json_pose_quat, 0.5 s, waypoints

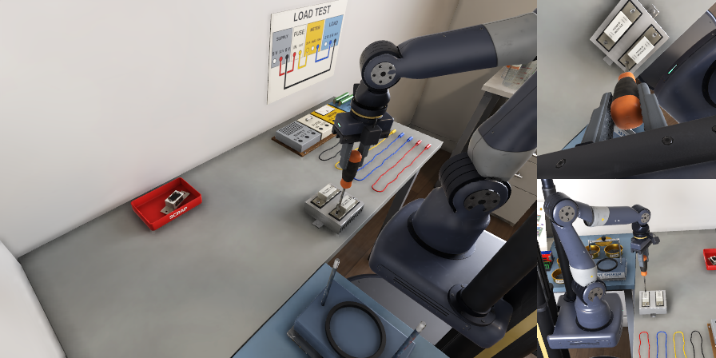R 283 148 218, 2 -1 -100, -50 -87 0, 29. Base. Camera 51 693 637, 50 -57 -65, -72 -69 5
{"arm": {"position": [0.283, 0.148, 0.218], "rotation": [0.003, 0.966, -0.257, 0.013], "gripper": 0.029}, "base": [0.000, 0.000, 0.000]}

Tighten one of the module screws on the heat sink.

{"arm": {"position": [0.283, 0.147, 0.217], "rotation": [0.005, 0.941, -0.337, 0.014], "gripper": 0.000}}
